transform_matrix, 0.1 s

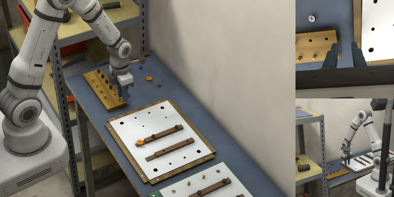R 460 26 75, 0 -7 -100, -8 -99 7, 26. Base. Camera -238 -1203 1344, 41 62 -67, 83 -55 0
matrix: 0.997 -0.077 -0.002 0.460 -0.077 -0.995 -0.066 0.026 0.003 0.066 -0.998 0.075; gripper: 0.026
base: 0.000 0.000 0.000

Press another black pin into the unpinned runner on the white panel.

matrix: 0.997 -0.077 -0.003 0.467 -0.077 -0.997 -0.022 0.095 -0.002 0.023 -1.000 0.074
